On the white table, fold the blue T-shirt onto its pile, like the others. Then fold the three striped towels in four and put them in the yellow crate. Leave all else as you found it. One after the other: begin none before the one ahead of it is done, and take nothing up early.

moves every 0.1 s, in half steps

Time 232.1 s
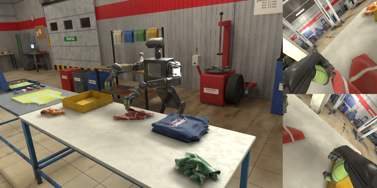C516 R422626742500600500436500423045t515517624i521577625m504577625r487577622l473579609e418603831 L462645654476596486583528548000t515464623i522448626m504455625r488453622l473451610e570599684

L466528486498498504500
L467526488497498505500
L466526489497500505500
L467526488
L467528488498500504500
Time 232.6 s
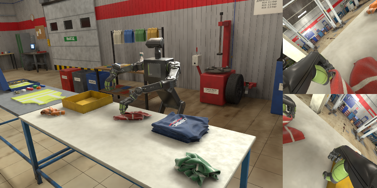C516 R422626742500600500436500423045t515517624i521577625m504577625r487577622l473579609e418602831 L452653650473595484582531548000t515464623i522448626m504455625r488453622l473451610e559604688

L467528488498500504500
L468524489498500504500
L481512492
hold
hold
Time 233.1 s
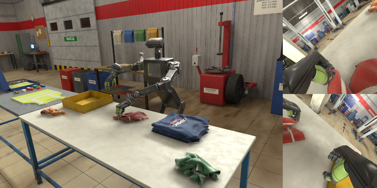C516 R422626742500600500436500423045t515517624i521577625m504577625r487577622l473579609e418602831 L445659648471594483581534547000t515464623i522448626m504455625r488453622l473451610e550607692

L504498502498500501500
hold
hold
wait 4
Lt504470486
L503506500t503475489i497519491m501503497r499497500l499497500
